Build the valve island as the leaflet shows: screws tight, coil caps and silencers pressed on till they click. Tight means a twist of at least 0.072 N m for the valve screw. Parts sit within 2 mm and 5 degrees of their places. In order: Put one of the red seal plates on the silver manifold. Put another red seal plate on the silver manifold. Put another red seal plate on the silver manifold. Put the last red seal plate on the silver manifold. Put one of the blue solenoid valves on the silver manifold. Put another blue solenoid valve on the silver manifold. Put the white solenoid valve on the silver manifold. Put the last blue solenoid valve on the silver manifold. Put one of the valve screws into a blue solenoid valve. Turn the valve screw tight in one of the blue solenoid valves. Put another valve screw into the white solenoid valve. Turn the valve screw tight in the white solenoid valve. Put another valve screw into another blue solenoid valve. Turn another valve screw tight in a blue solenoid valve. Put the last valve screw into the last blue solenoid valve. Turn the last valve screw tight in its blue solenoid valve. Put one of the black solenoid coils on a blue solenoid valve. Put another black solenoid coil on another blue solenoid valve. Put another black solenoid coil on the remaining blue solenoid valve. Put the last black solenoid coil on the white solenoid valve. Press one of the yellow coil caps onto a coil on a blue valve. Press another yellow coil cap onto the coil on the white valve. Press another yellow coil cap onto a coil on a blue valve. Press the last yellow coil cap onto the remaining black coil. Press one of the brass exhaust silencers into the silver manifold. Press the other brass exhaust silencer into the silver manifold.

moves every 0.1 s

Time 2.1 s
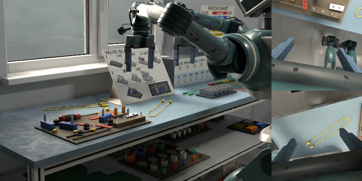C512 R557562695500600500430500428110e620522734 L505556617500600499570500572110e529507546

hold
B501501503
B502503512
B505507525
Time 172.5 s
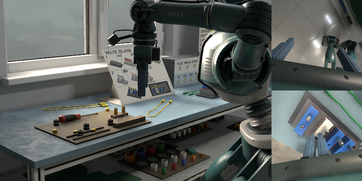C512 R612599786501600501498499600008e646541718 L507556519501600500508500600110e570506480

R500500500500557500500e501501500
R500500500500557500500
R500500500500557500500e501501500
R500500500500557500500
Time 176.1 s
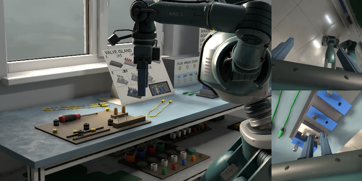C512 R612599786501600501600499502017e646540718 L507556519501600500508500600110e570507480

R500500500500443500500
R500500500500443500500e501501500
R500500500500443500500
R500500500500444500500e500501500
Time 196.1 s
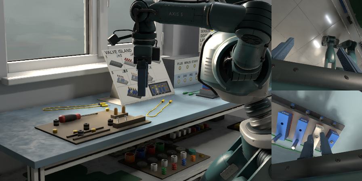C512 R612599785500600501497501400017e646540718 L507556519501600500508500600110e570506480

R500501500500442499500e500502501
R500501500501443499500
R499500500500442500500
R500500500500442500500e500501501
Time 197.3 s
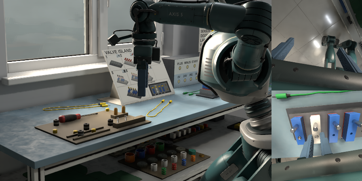C512 R612599786501600501549499587017e646541718 L507556519501600500508500600110e570507480

R500500500500442500500e501501500
R500500500500442500500
R500500500500442500500e501501500
R500500500500442500500
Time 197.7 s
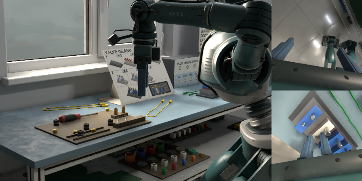C512 R612599785501600501463499593017e646541718 L507556519501600500508500600110e570506480

R500500500500442500500e501501500
R500500500500442499500
R500500500500450500483
R500500500500491500500e500501501
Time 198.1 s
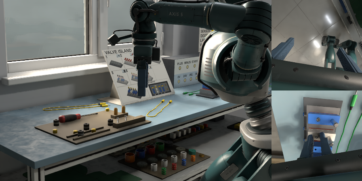C512 R612599786501600501410500544013e646540718 L506556519501600500508500600110e570507480

R500500500500534500500
R500500500500553500500e500501501
R500500500500556500500
R500500500500556500500e501502500
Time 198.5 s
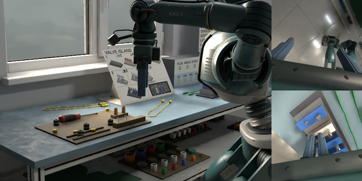C512 R612599786501600501457499590008e646540718 L507556519501600500508500600110e570506480

R500500500500556500500
R500500500500556500500
R500500500500556500500e501500499
R500500500500556500500
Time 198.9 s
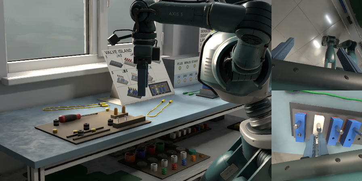C512 R612599786501600501550499587008e646540718 L506556519501600500508500600110e570506480

R500500500501556500500e501501500
R500500500501556500500
R500500500500556501500e501501499
R500500500500556501500
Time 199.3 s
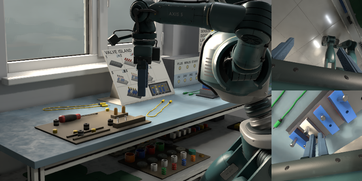C512 R612599786501600501598499519008e646541718 L507557519501600500508500600110e570507480

R500500500500556500500e500501501
R500500500500557500500
R500500500500556500500e501501500
R500500500500556500500
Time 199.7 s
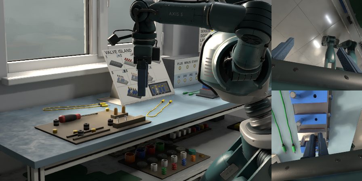C512 R612599786501600501584500446008e646541718 L506556519501600500508500600110e570506480

R500500500500556501500e500500501
R500500500500556501500
R500500500500556500500e500501501
R500500500500556500500
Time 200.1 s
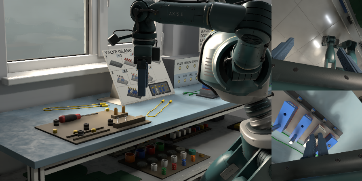C512 R612599786501600501514501401008e646541718 L507556519501600500508500600110e570506480

R500500500500552500500
R500500500500532500500e501501499
R500500500500510500500
R500500500500502500500
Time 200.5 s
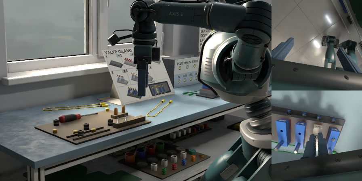C512 R612599786501600501465501406008e646541718 L507556519501600500508500600110e570506480

hold
hold
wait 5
R500501500500476500510
R500501500500453500500
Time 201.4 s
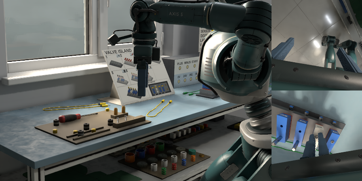C512 R612599786501600501489501401014e646540718 L507556519501600500508500600110e570506480

R500501500500446500500e501502500
R500500500500445500500
R500500500500445500500e500501500
R500500500500444499500
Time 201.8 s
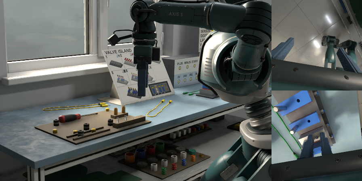C512 R612600786501600501566500425018e646541718 L507557519501600500508500600110e570507480

R500500500500444499500e500501501
R500500500500444500500
R500500500500445500500e502501499
R500500500500445500500
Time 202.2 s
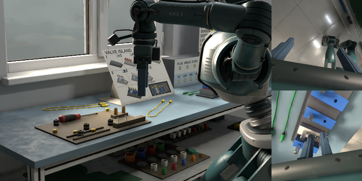C512 R612600785501600501600499501018e646541718 L507556519501600500508500600110e570506480

R500500500500445500500e501501500
R500500500500445500500
R500500500500445500500e501501500
R500500500500453500482
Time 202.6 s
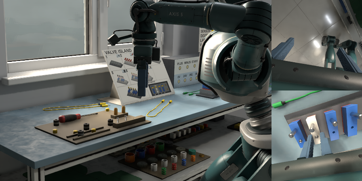C512 R612600785501600501567499574018e646541718 L507556519501600500508500600110e570507480

R500500500500491500500
R500500500500534500500e500500501
R500500500500552500500
R500500500500555500500e501501500
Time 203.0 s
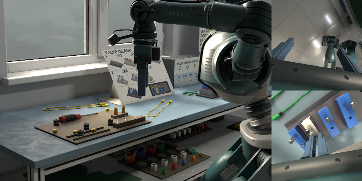C512 R612600786501600501589499545008e646540718 L507556519501600500508500600110e570506480

R500500500500555500500
R500500500500556500500e501501500
R500500500500555500500
R500500500500555501500e501500499
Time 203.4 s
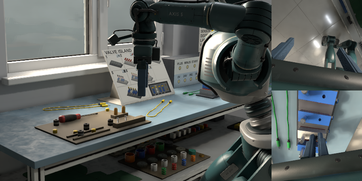C512 R612600786501600501589500454008e646540718 L507556519501600500508500600110e570506480

R500500500500555501500
R500500500500555500500e500501501
R500500500500556500500
R500500500500556500500e500501501
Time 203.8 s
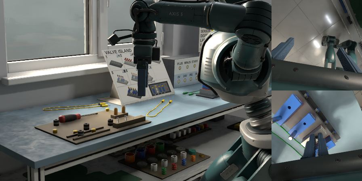C512 R612600786501600501534501406008e646540718 L507556519501600500508500600110e570506480

R500500500500555500500
R500500500500551500500e501501500
R500500500500532500500
R500500500500511500500
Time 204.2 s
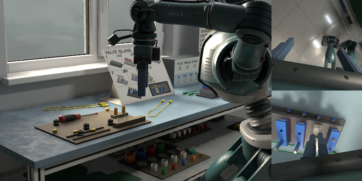C512 R612600786501600501465502406008e646541718 L507556519501600500508500600110e570506480

R500500500500493500500
hold
hold
hold
hold
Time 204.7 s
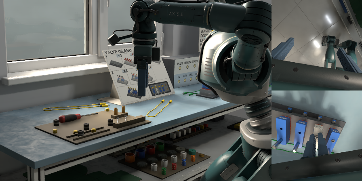C512 R612600786501600501472502404008e646541718 L507556519501600500508500600110e570506480

R500500500500511500500
R500500500500522500500
R500500500500526500500e501502500
R500500500500524500500
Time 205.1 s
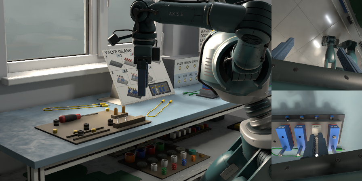C512 R612600786501600501447502415008e646541718 L507556519501600500508500600110e570506480

R500500500500515500500
hold
hold
R500500500500500500511
